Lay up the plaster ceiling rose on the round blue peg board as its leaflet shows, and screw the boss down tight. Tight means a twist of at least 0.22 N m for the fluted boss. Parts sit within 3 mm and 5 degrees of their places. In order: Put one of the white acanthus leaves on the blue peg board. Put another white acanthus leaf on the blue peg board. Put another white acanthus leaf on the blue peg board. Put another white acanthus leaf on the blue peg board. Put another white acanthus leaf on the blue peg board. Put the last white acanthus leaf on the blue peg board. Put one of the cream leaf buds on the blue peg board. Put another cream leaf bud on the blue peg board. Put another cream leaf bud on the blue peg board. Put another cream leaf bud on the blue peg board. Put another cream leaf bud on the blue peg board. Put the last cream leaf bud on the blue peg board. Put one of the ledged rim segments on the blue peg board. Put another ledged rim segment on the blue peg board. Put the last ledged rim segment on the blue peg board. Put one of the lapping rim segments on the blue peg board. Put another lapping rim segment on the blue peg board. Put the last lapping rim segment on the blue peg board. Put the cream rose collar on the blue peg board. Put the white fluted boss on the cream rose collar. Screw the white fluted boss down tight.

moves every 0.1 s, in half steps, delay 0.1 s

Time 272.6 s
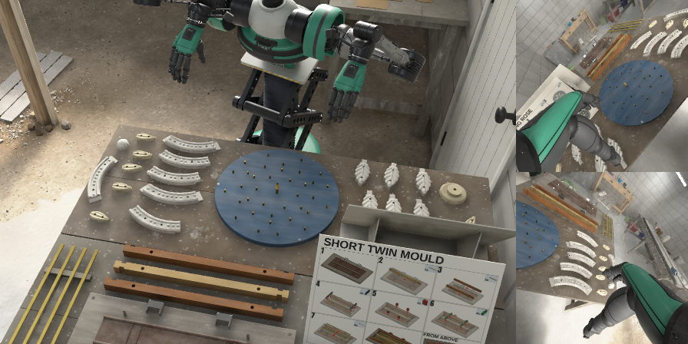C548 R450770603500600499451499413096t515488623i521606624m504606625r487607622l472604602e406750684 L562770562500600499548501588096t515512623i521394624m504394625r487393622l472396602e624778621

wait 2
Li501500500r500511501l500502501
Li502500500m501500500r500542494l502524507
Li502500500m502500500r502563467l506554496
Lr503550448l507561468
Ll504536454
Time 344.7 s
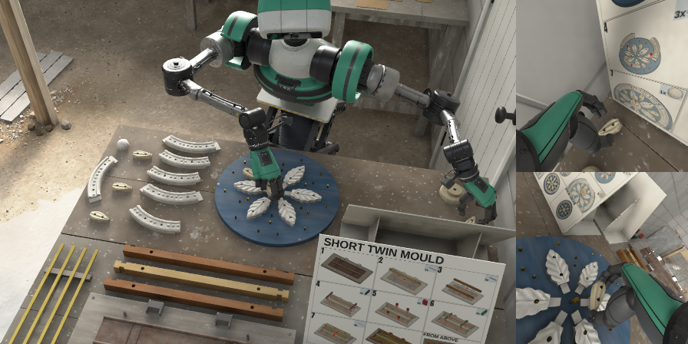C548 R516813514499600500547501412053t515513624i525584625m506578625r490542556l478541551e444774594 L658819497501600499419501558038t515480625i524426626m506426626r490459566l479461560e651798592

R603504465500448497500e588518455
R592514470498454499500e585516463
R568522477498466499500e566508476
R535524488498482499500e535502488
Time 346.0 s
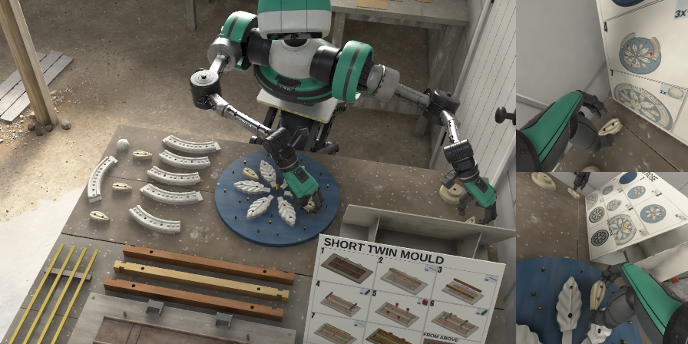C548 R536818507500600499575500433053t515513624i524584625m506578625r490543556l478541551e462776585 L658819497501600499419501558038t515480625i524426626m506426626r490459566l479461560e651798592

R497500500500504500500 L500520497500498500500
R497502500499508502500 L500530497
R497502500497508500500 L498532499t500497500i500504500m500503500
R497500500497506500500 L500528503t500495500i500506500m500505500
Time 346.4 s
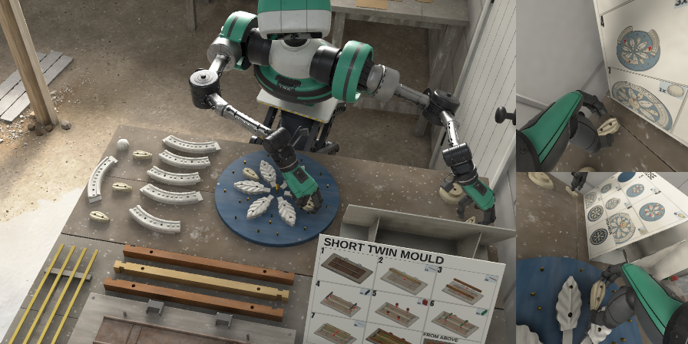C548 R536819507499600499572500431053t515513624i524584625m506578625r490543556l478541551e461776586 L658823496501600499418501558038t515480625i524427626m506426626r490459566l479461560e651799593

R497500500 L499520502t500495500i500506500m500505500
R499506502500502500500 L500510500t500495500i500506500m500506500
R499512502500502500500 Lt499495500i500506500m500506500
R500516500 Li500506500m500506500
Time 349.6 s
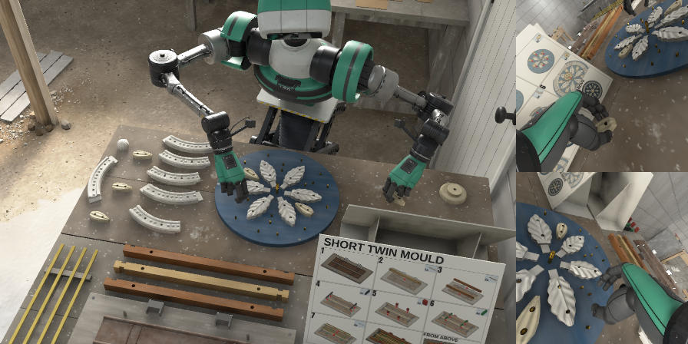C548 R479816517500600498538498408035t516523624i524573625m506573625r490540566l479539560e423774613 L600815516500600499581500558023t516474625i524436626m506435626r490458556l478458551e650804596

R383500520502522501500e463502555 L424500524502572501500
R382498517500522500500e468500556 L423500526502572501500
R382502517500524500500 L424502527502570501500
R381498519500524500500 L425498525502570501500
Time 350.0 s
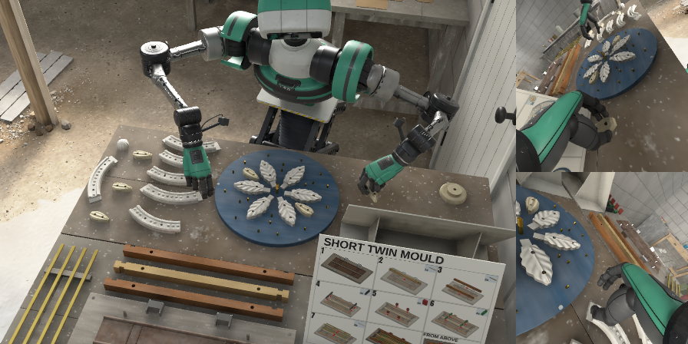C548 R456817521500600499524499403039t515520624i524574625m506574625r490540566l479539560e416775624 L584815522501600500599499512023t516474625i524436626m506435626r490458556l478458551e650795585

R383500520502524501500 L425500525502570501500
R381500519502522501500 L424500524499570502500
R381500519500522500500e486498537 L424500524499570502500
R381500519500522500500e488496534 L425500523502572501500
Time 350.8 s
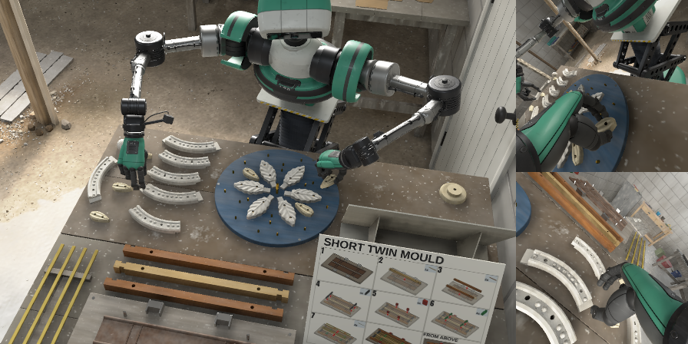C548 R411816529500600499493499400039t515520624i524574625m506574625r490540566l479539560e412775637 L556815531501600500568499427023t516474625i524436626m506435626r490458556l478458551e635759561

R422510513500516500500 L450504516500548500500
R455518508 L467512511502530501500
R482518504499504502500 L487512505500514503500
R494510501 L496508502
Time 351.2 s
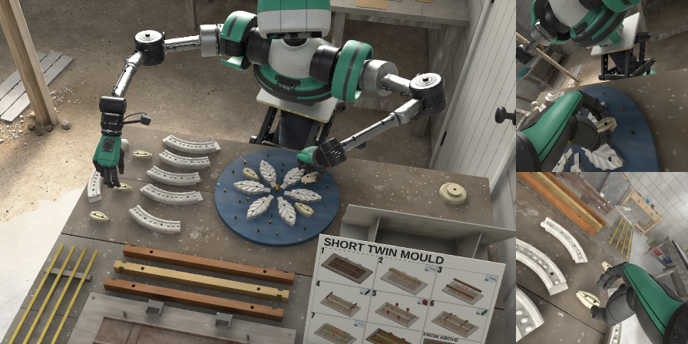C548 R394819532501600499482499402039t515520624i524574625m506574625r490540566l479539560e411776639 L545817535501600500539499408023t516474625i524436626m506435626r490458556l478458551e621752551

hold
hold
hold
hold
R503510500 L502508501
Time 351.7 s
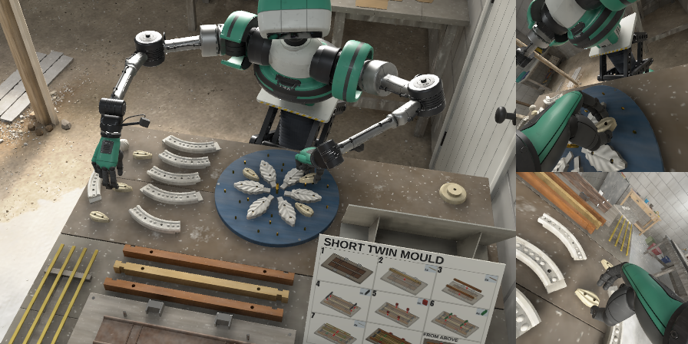C548 R393820532500600499482499402039t515520624i524574625m506574625r490540566l479539560e411777639 L544818535500600500538500407023t516474625i524436626m506435626r490458556l478458551e620752551

R503520500502500501500 L503516502503498500500
R502530501 L502522501
R502532501t500503500i500497500m500498500 L497520500
R500528503t500505500i500495500m500495500 L497518500
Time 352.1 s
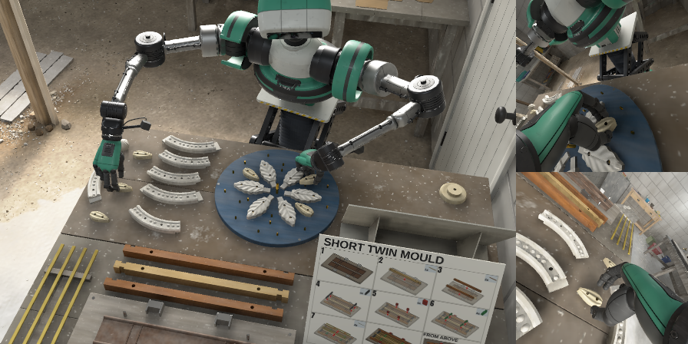C548 R394824532499600500482499402039t515520624i524574625m506574625r490540566l479539560e411778639 L544820535500600501538501408023t516474625i524436626m506435626r490458556l478458551e620753550

R499520502i500495500 L502516501
R500510500t500504500i500495500m500495500 L502510501
Rt500504500i500495500m500495500 L502504501
Ri500495500m500495500
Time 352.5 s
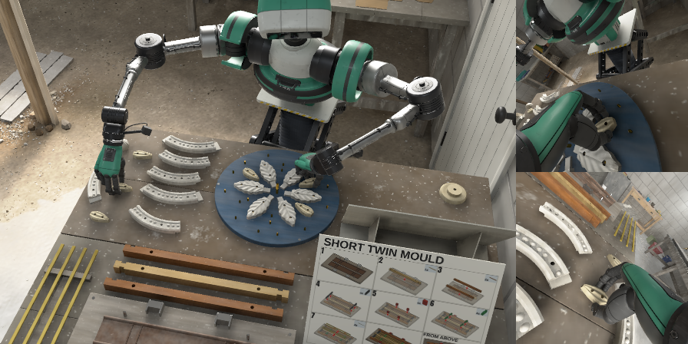C548 R394828532499600500482500402028t515525624i524568625m506569625r490540566l479539560e411779639 L544824535500600501538501408023t516474625i524436626m506435626r490458556l478458551e619754550

Rt500499500i500499500m500498500
Rt500505499i500498499m500499499r500500499l500500499 Lt502486497m500506498r500499500
R502490501t501510498i499496499m500497499r500500497l501500497 L500500500t501493499i499504499m500503499
R502470501t501514496i499494498m500496498 L500502500t499500500i500500501m500501500r500501500
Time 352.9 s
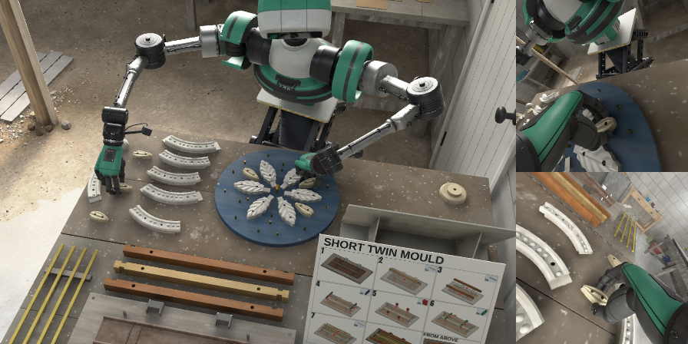C548 R394828532499600500482500402025t515526624i524566625m506566625r490540566l478539560e411779639 L544824535500600501538501408023t516474625i524436626m506435626r490458556l478458551e619754550

R517452497500498500500t501513497m500495498r500500497l501500497 Lt500501500i500499500m500499500r500501500
R543442494500494500500i499493498m500494498r500500497l501500497 L500500500t500501500i500498500m500498500
R574450489500488500500r500500497e501480491 L500498500t500502500i500498499m500497500
R594464486500486500500r500500497l500500498e503482490 L500494500t500502500i500497500m500496500
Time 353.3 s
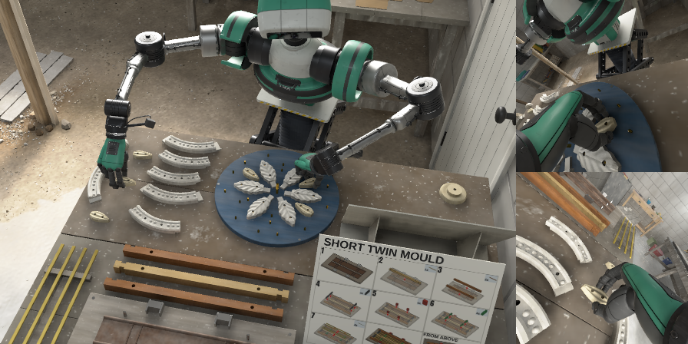C548 R399819531499600499484499401024t515527624i524566625m506566625r490540562l479539556e411777639 L544824535500600501538501408027t516476625i524434626m506434626r490459556l478458551e619754550

R606484485501484498500r500500497l500500498e504490483 L502484501t500504500i500494500m500494500r500501502l500501503
R612496484501482498500e506496477 L502470501t499502500i500495500m500497500r500501506
R610498483500482500500r500501498l500501498e507496476 L508454496499486502500t499500500r500500505l501502506
R612500484500482500500 L521440488500466500500r500500503
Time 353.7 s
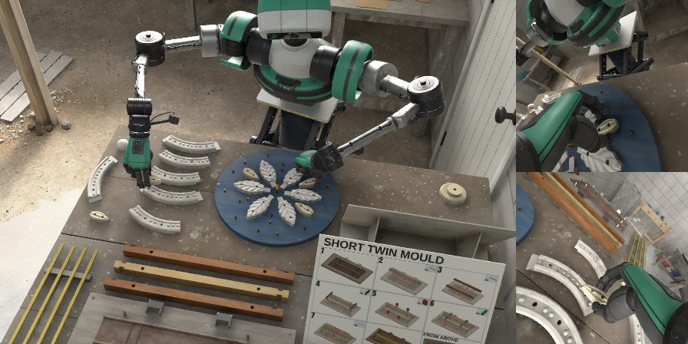C548 R420816527500600500496500400024t515527624i523566625m506566625r491540559l479539553e412775636 L544820535500600501539501408035t515479625i524428626m506428626r490460560l478459554e620753550

R611498486500484500500 L537440479500448500500i500501500r500500502l500500503
R612498484501484498500r499501498l500501499 L546454476500438500500r500500502l500500502
R610500483500484497500 L549470473500432500500r500500502l500500502
R610500483500482497500e521494453 L549480473501430498500r500500502
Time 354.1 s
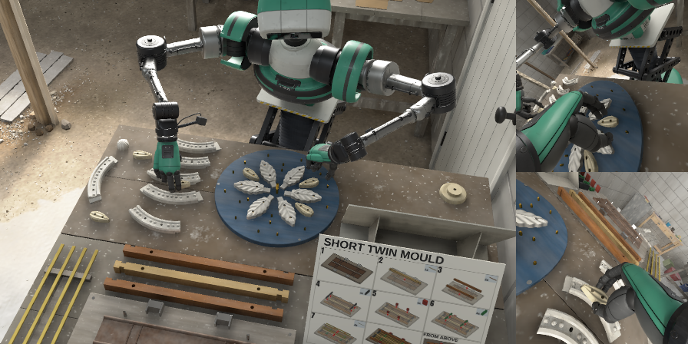C548 R443816523500600500507500400024t515527624i523566625m506566625r490541557l479541552e414775629 L552809531500600500570501428034t515478625i524429626m506429626r490459563l478460558e631756558

R610500483500482500500r500502499l500501499e524490453 L547484472501430498500r500500502
R610498483500484500500e529490449 L547486475500432500500r500500502
R612500484500484500500 L547488475500432500500
R611498486498482499500 L547492475498430499500
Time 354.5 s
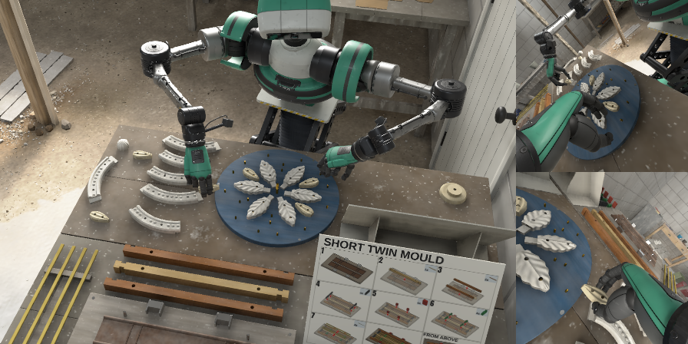C548 R465816519500600500519500402024t515527624i523566625m506566625r490543556l478542551e419773619 L561806525499600500595501469034t515478625i524429626m506429626r490460566l478461559e643769568

R604500485498484499500 L546494474500430497500
R592502484500486500500 L547494472501432498500
R571504489500490500500e531496463 L547494472501432498500
R543510494498494499500e518496478 L547496475500430497500e506550533
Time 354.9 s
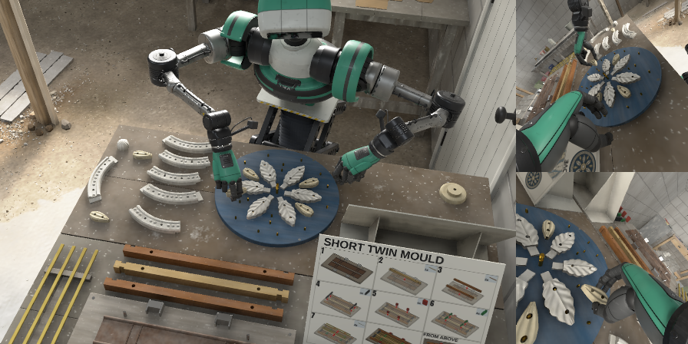C548 R487817516500600500530500405024t515527624i523566625m506566625r490543556l478542550e428773607 L572805519499600500597501523034t515478625i524429626m506429626r490460566l478461559e648790578

R518508498498498499500e507500493 L547496475500430497500
R504506501 L546496474500432497500
L547496472500432497500
L549498473500430497500
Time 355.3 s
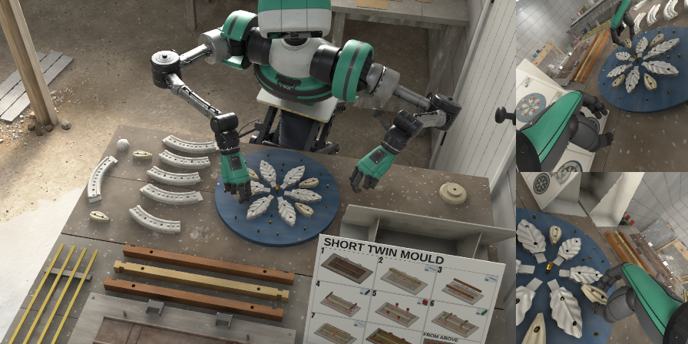C548 R489818515500600499531499405024t515527624i523566625m506566625r490543556l478542550e429773606 L581804514500600500579500562034t515478625i524429626m506429626r490460566l478461559e649795583

R500500500 L549498473501430498500
L547498472501430498500
L545500475500434497500
L541500477500440497500
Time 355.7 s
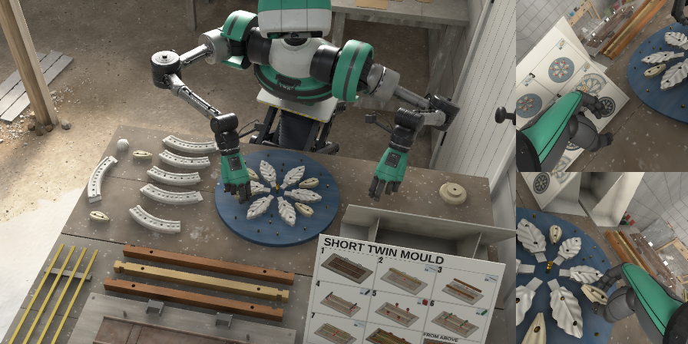C548 R489818515500600499531499405024t515527624i523566625m506566625r490543556l478542550e429773606 L590804508499600500540500592034t515478625i524429626m506429626r490460566l478461559e649798585

L533500482500452497500
L524500487500466497500
L513498492500480497500
hold
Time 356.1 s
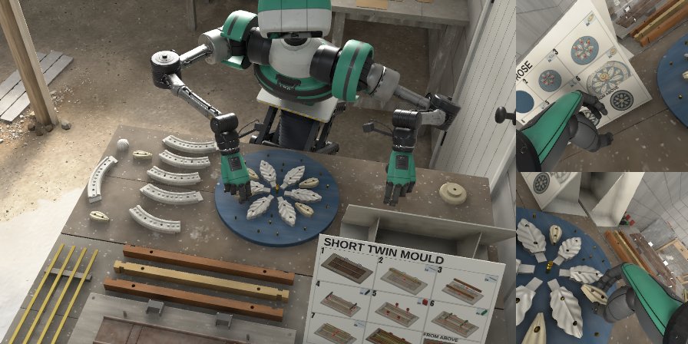C548 R489818515500600499531499405024t515527624i523566625m506566625r490543556l478542550e429773606 L597804505500600500510500599034t515478625i524429626m506429626r490460566l478461559e649797585

hold
hold
R500508500500498500500
R500516500497496500500
R500522500
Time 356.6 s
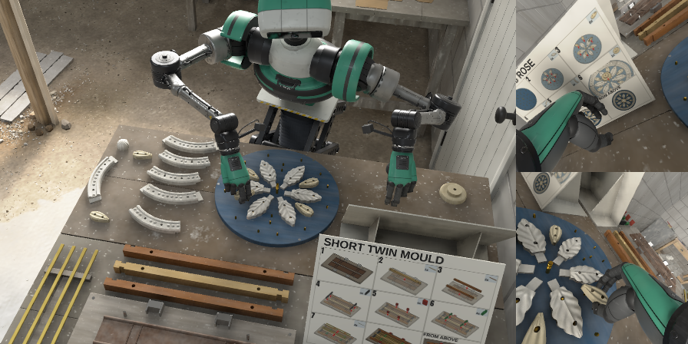C548 R489818515500600499532499405024t515527624i523566625m506566625r490543556l478542550e429774606 L597804504501600500509500600034t515478625i524429626m506429626r490460566l478461559e649796584

R498518499
R500518500
R500516500 L502500501
R502512501
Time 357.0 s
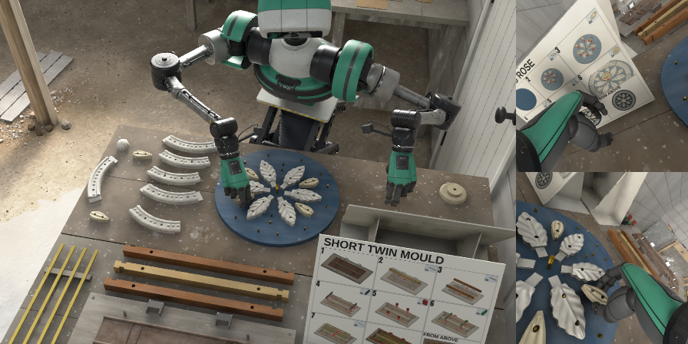C548 R489822515500600498533498406024t515527624i523566625m506566625r490543556l478542550e429776606 L597804504501600500509500600034t515478625i524429626m506429626r490460566l478461559e649796584

hold
hold
hold
R500500500t500506498i500497499m500497499
Rt500501500i500499500m500499500
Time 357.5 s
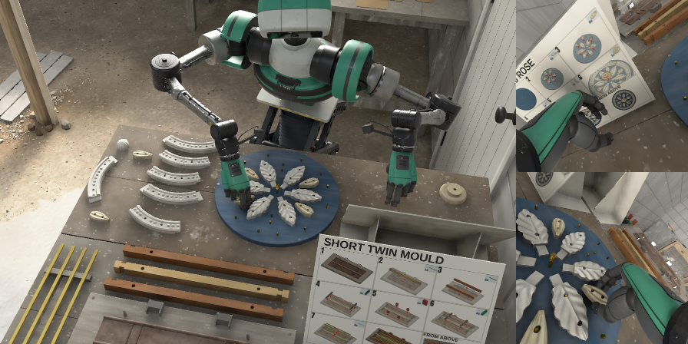C548 R489824515500600498533498406024t515527624i523566625m506566625r490543556l478542550e429777606 L597804504501600500509500600034t515478625i524429626m506429626r490460566l478461559e649796584

Rt500499500i500501500m500501500
R500498500t500499500i500502500m500502500
R500494500t500498500i500503500m500503500
R500488500t500498500i500503500m500503500
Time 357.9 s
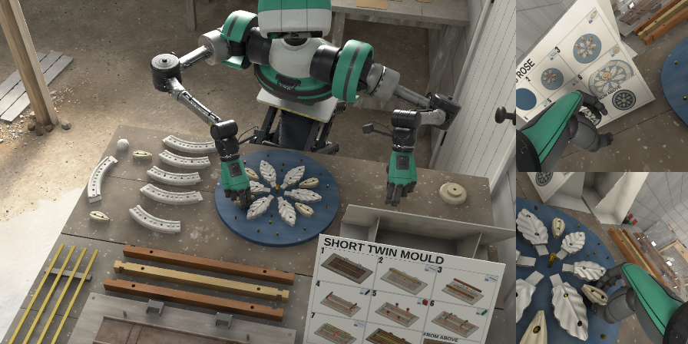C548 R489824515500600498533498406028t515525624i524568625m506568625r490543556l478542550e429777606 L597804504501600500509500600034t515478625i524429626m506429626r490460566l478461559e649796584

R499476502t500498500
R492468504i500502500m500502500r500499502l500499501
R465466522500504500500t500499500r500498506l501498505
R435474540502510501500t500497500i500503500m500502500r500498504l500498504e458486549
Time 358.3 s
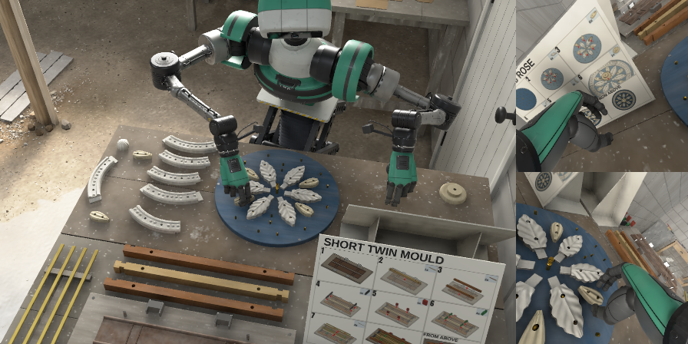C548 R488819516500600498533498406032t515523624i524570625m506571625r490543557l478541551e428775607 L597804504501600500509500600034t515478625i524429626m506429626r490460566l478461559e649796584

R413482553502514501500i500503500m500503500r500498506l501499506e447488571 Le501498498
R406492556501514498500r500499505e448496581
R402496558501514498500l501500504e452502584
R402500558502514501500t500499500r500500502l500500502e459504586
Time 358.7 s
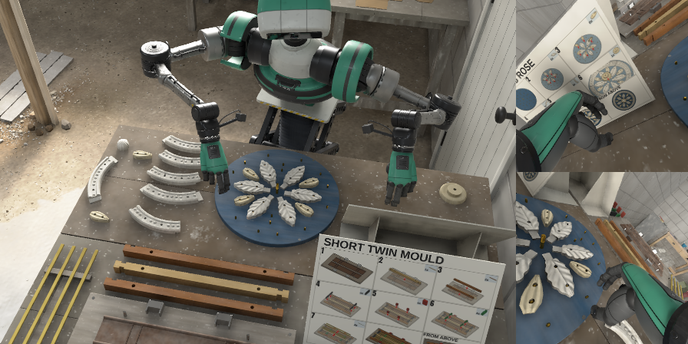C548 R471816526500600498524498403038t515521624i524574625m507574625r490540564l479539558e419773619 L597804504501600500509500600034t515478625i524429626m506429626r490460566l478461559e650796584

R402502558502516501500r500500501e465502588
R403498556502516501500r500500501
R402500558503514500500
R402498558503514500500
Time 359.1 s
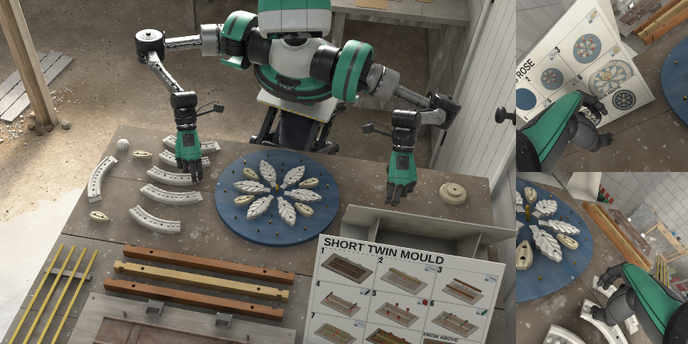C548 R452816538500600498513498401039t515520624i524574625m507574625r490540566l479539559e412774637 L597804504501600500509500600034t515478625i524429626m506429626r490460566l478461559e650796585

R402500558500516500500
R403500556500516500500
R403498556502514501500
R403498556503514500500
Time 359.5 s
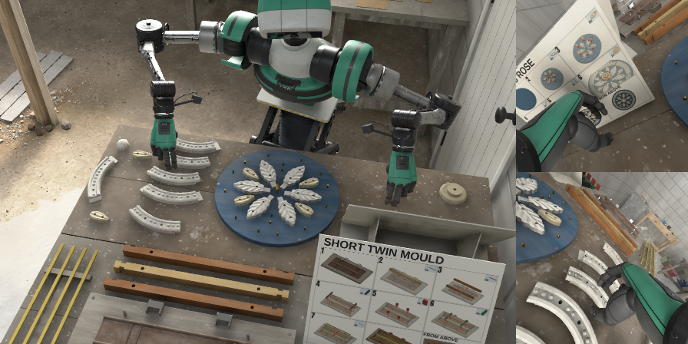C548 R432816550500600498503498400039t515520624i524574625m507574625r490540566l479539559e409776655 L597804504501600500509500600034t515478625i524429626m506429626r490460566l478461559e650796585

R403500556502514501500
R403502556500514500500
R412504551500514500500
R425510543500512500500
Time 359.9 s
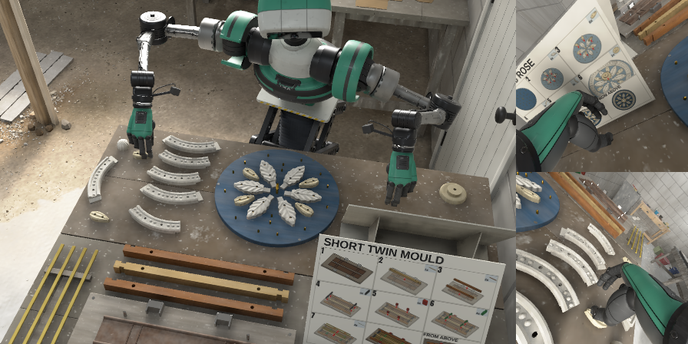C548 R413816562500600499493499400039t515520624i524574625m507574625r490540566l479539559e411776669 L597804504501600500509500600034t515478625i524429626m506429626r490460566l478461559e650796585

R451516527502508501500
R475518514
R494514505
R499508502
